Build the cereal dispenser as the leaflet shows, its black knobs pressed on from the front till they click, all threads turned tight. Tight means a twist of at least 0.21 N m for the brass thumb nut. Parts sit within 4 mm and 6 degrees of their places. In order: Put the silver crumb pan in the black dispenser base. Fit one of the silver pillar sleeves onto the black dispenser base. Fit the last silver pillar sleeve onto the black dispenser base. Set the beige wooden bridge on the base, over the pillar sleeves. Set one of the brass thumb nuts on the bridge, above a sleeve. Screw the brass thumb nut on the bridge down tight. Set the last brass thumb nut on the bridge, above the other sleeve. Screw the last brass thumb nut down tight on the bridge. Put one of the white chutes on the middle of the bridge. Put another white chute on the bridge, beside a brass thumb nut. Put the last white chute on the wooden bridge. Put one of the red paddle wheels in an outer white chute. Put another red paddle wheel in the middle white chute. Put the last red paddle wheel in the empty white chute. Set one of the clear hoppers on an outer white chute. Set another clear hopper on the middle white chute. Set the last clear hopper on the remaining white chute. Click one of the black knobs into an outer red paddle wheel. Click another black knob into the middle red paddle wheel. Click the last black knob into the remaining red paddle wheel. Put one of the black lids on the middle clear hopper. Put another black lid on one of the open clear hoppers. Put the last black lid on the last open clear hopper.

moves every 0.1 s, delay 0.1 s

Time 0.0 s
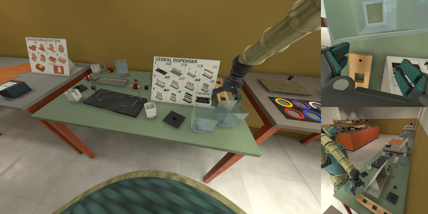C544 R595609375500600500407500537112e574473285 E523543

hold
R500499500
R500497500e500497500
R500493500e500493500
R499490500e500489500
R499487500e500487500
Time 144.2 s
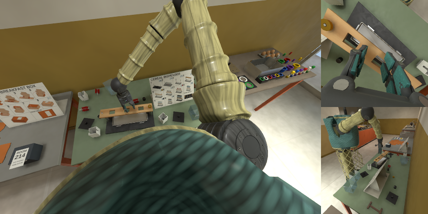C557 R441669356499600501415500447044e527532388 E466557

hold
hold
hold
hold
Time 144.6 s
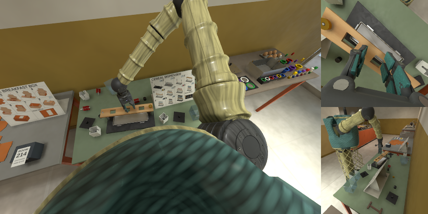C557 R441669356499600501415500447044e525532388 E466557

hold
hold
R504496512500500500508
R509492525500499500500
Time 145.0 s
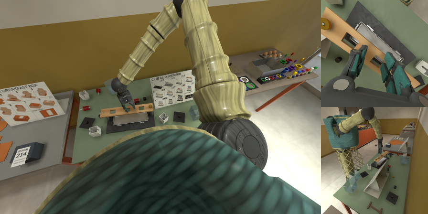C557 R441669356499600501415500447044e525532388 E466557

R514488538500496500500e533497502
R517485547500493500500e540499502
R519483552500490500500e542500501
R519482555500489500500e540501500
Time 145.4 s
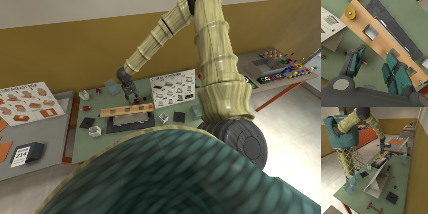C557 R448663375499600501419500441052e539531389 E466557

R519482556500488500500e537503499
R519483555500487500500e533503498
R519482556501486499500e529504498
R519482556501486499500e525506499
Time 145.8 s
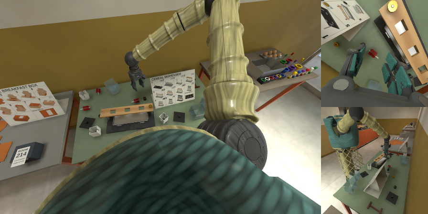C557 R457655399499600500432499427052e556532389 E466557

R519482556500486500500e522507499
R519483556500485500500e517506499
R519482556501485500500e514506499
R518483555501485500500e510507500
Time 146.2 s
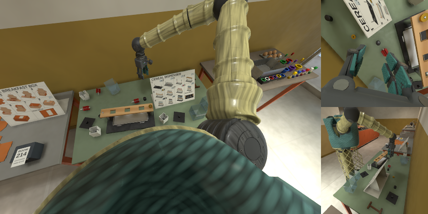C557 R466648425499600500450499413052e566535388 E466557

R519491555501485499500e504510502
R518503553501485499500e497515505
R513526540501485500500e494522507
R507547524501485500500e489528509
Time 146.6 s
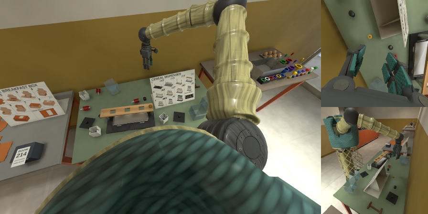C557 R474646449499600500471499404052e568540389 E466557

R503560510501486499500e486531509
R500563502501487499500e485530508
R498564498502487500500e484532508
R498563498502488500500e485532506
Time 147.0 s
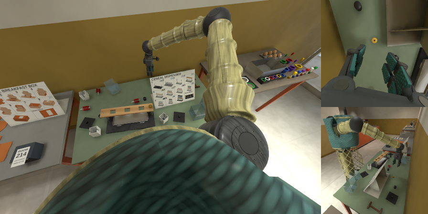C557 R476672453501600500491500400052e563553393 E466557

R499563498501489500500e484534505
R498560498500491500500e483535504
R498552498501494501500
R498540498501497501500
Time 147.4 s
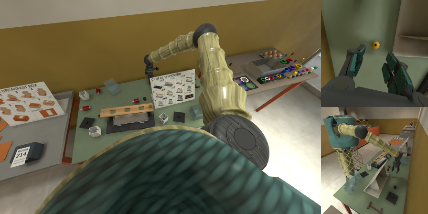C557 R476698453501600500506500400052e555568395 E466557

R500521497501499500500
R499506497
hold
hold
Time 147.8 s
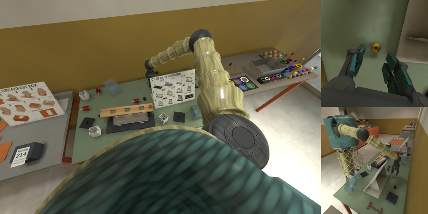C557 R476706453501600501508501400052e552574396 E466557

hold
hold
hold
R499499499
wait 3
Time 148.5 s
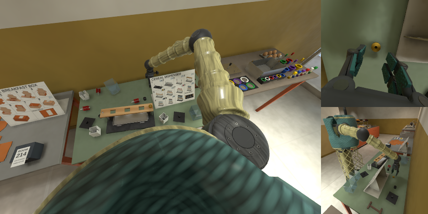C557 R476706453500600501508501400052e552574396 E466557

R505511500
R511523500
R510527500e501517499
R505525500e499519499
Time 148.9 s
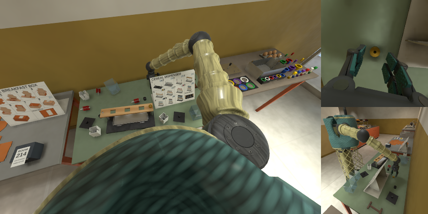C557 R479713453501600501508501400052e551577396 E466557

R501520500
R500514500
R500507499501500500500
hold
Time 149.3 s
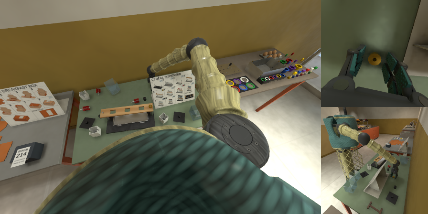C557 R480722453501600501508501400052e550584396 E466557

R500499500
hold
R499499500500500500462
hold
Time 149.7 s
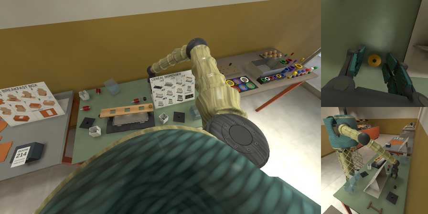C557 R480722453501600501508501400052e550584396 E466557

R500499499
hold
hold
hold
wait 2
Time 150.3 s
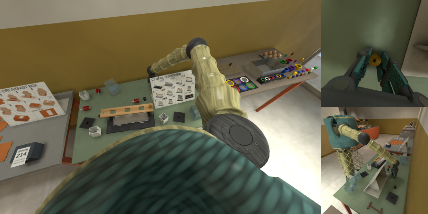C557 R480721453500600501508501400024e550584396 E466557

R500487500
R500473500
R499459500e514475500
R500452499
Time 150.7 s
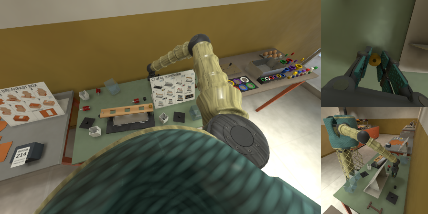C557 R480714453500600502508502400024e552580396 E466557

R500448499
R500447499e518471497
R499448500e517474496
R500448500e516473495
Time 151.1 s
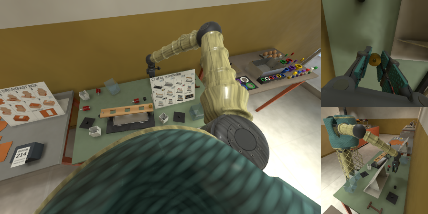C557 R480691453500600502508502400024e559566395 E466557

R499447500e514474495
R500447500
R499447499
R499447499e511477494
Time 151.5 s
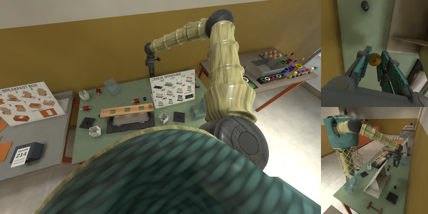C557 R480668453500600502508502400024e566555393 E466557

R500448499e511480494
R500450500e510479493
R499454500e507482494
R499462499
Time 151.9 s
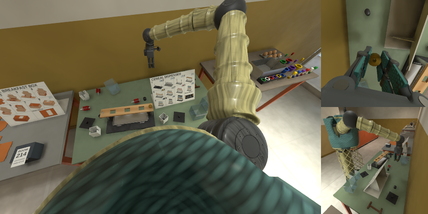C557 R480646453500600502508502400024e571544390 E466557

R499479499
R500492500
hold
hold
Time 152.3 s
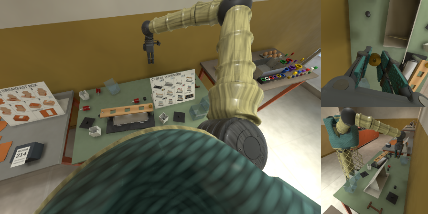C557 R480638453500600501508501400024e573540388 E466557

B499500501
R499499499 B493500505
B481500513
R500498497500500500500 B467499522
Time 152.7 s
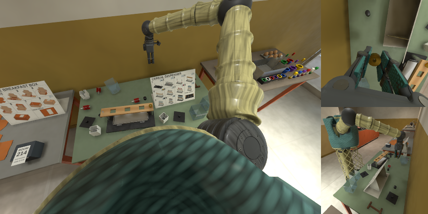C557 R480639453500600501508501400024e574540388 E466557

R500496495 B456499530
R498496496 B448498535
B442498539
R499500499 B439498540
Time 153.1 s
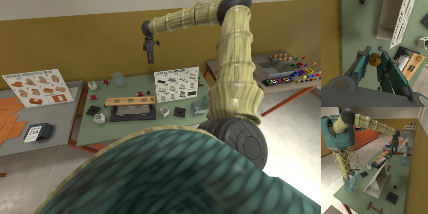C557 R479638453500600501508501400024e574540390 E466557

B441498539
B446498536
B454499530
B465499522
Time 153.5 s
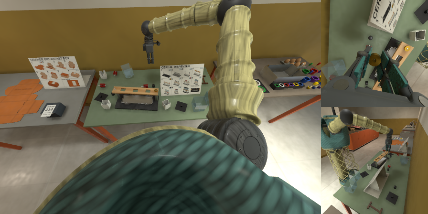C557 R479638453500600501508501400024e573540390 E466557

B478499514
R501501502 B491500505
hold
hold
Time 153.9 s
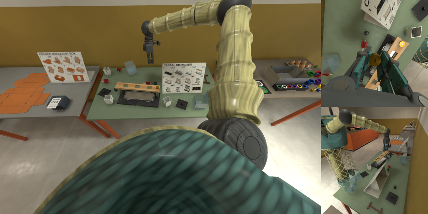C557 R480638453500600501508501400024e572540389 E466557

hold
hold
hold
hold
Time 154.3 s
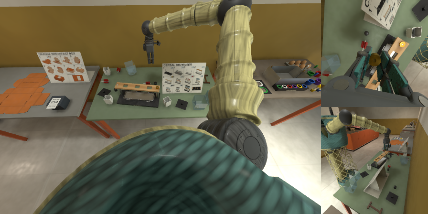C557 R480638453500600501508501400024e573540388 E466557

hold
hold
hold
R487504495500496500500
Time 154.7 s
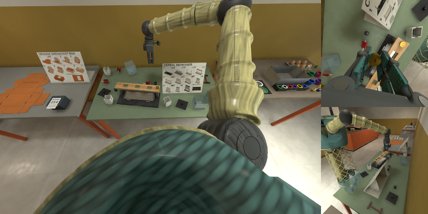C557 R480638453500600501508501400024e573540388 E466557

R473511491500490500500
R460517488500480500500
R453519486500471500500e465512509
R452519486500465500500e464516509
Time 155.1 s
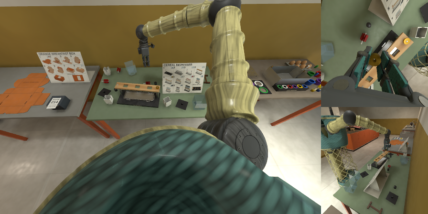C557 R467644449500600501530500405024e564541390 E466557

R455519486500463501500e466514507
R457518487500463501500e466515506
R459517488501463501500e468516505
R460517488501462501500e468516504
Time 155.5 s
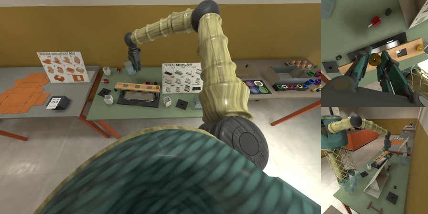C557 R447652444500600500576500435024e548548394 E466557

R461516488500463500500e468515502
R461517488500463500500e467516501
R460517488500462501500e467517500
R458519487500462501500e464520499
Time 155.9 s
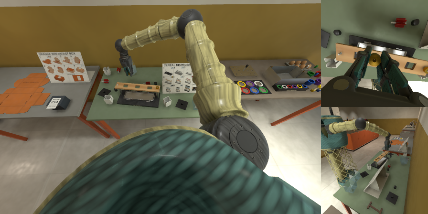C557 R430661439500600500599500488024e533555395 E466557

R457519487501463501500e463521498
R456520486501464501500e461521496
R456521486501467501500e461522494
R463519488501474500500
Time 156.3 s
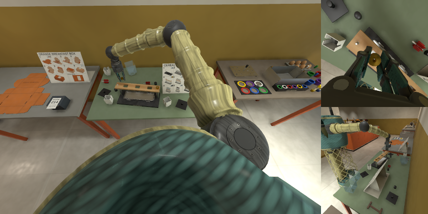C557 R411670433499600500591501542024e517564393 E466557

R472515492500482500500
R481511495500491501500
R488509496501497501500
R494504498
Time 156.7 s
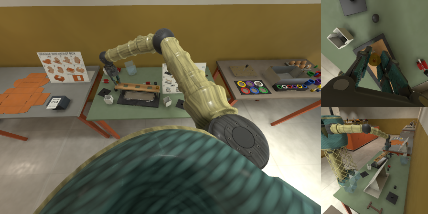C557 R399676430499600500579501562024e504571390 E466557

R498501499
hold
hold
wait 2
R500499500
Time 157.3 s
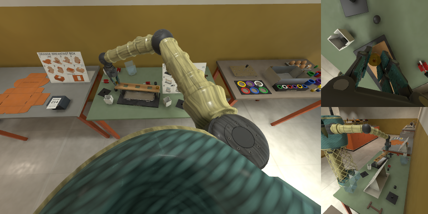C557 R398677429499600501579500562024e502572390 E466557

R501499500
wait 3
R500500500
R500501501
R500502502
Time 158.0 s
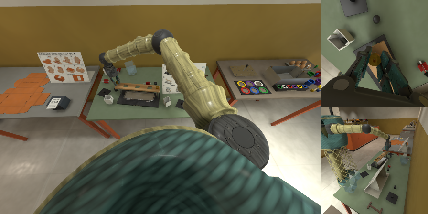C557 R399677429499600501579500562024e503572390 E466557

R499504501
R499505500
R500504499
R500503499
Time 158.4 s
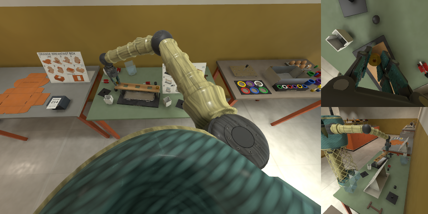C557 R399679430499600501579500562024e502573390 E466557

R500503499
R500503499
R500504500
R500504500
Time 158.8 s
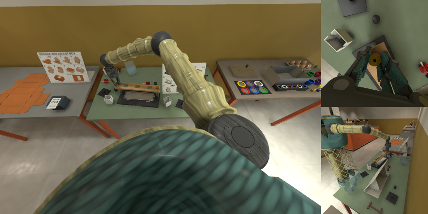C557 R399680430499600501579500562024e502574390 E466557

R500503499
R500502499
R500499499
hold
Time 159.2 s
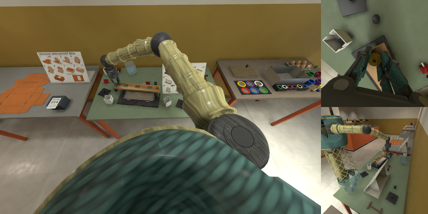C557 R399682430499600501579500562024e501575390 E466557

hold
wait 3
R501500499499523500500
R501500500499546500500
R501499500499553500500
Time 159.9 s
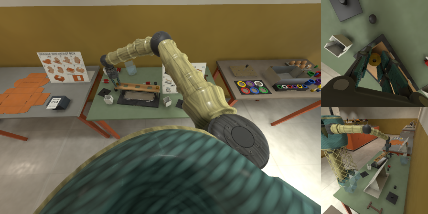C557 R398682430499600501591501541024e501574389 E466557

R501499500499553500500e471457486
R501499500500552500500
R501499500500555499500
R501499500500554499500e490488494
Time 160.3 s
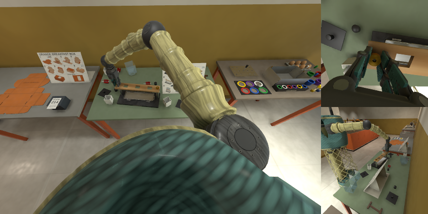C557 R398682430498600500593502464024e492562386 E466557

R502499501500552500500
R502499501499553500500
R502499501499554499500
R502499501500555499500e487489492
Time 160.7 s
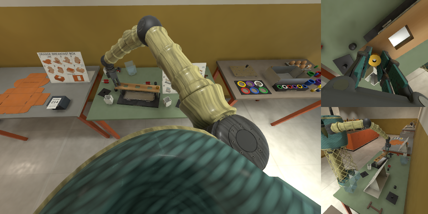C557 R398682430498600500539501408024e488557383 E466557

R502499501499555499500
R502499501499554499500
R502499501499554499500e486490490
R502499501499555500500
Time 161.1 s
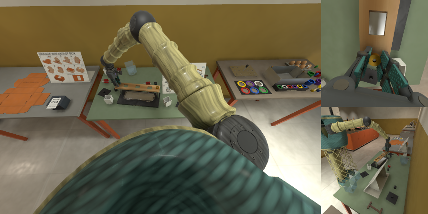C557 R398682430498600500458500409024e482552379 E466557

R502499502499555500500
R502498502499556500500e486492490
R502498502500555500500
R503498502500554500500
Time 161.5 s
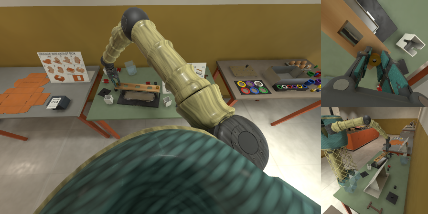C557 R398682430498600500404498471024e475549375 E466557

R503498502499555500500
R503498502499555500500e484495488
R503498503500555500500
R503498503500555500500
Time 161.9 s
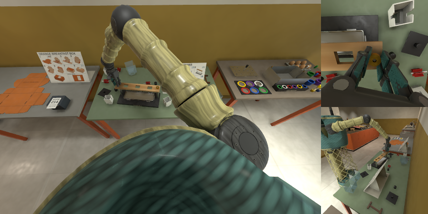C557 R398682429498600500414498551024e468546369 E466557

R502498503500554499514e484497486
R502498503500537499500
hold
R501499500501485500500
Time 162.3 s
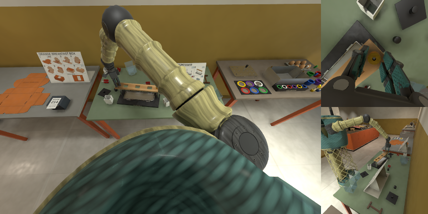C557 R399682430498600500461499592039e462545364 E466557

R500500499501459500500
R499500499500447499500
R499500499500443499500
R501500500501444500500
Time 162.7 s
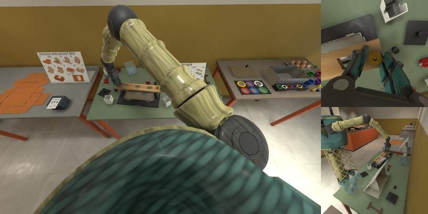C557 R398682430499600500415499553038e466545367 E466557

R501500500501444500500e520506516
R500500499500444500500
R500500500500443500500
R500500500500443500500
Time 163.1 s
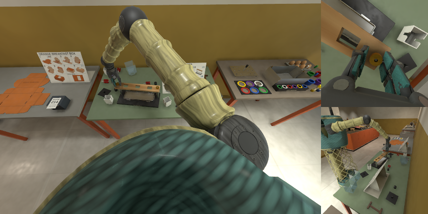C557 R399682430499600500404499471038e474548373 E466557

R499500499500444500500
R499500499501444500500e517511512
R500500499501443500500
R500500499500444500500
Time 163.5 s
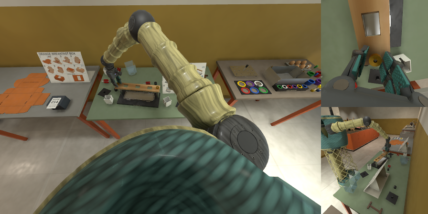C557 R399682430499600501461500408039e481552379 E466557

R500500499500446500500
R499500499501447500500
R500499500501447500500e514510508
R500500499500446500500
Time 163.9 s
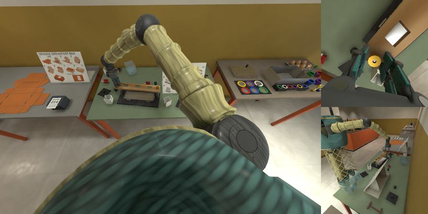C557 R399682430499600501541501409038e486556382 E466557

R500501500500446500500
R499500499500447500500
R499500499501447500500e510512506
R500500499501447500500
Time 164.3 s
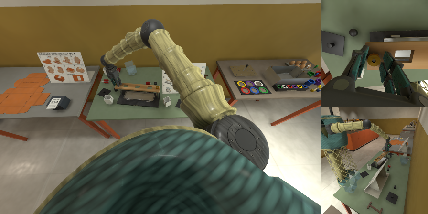C557 R399682430499600500595501468038e491561385 E466557

R500500500500448500500
R500500500500449500500e510513505
R499500498500449500500e519525508
R499500498501451500484
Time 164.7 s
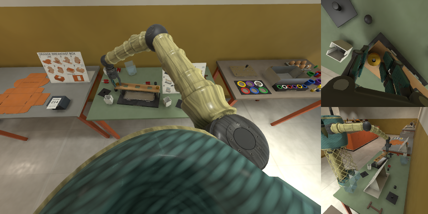C557 R399682430499600500589501545038e495566387 E466557

R501501500501467500500
R499499500500486500500
hold
hold
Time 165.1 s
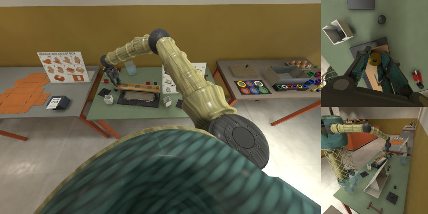C557 R399682430499600500564500577027e499571389 E466557

R500499500500524500500e498499500
R500500500500547500500
R501499501500555500500e480469490
R501499501500555500500
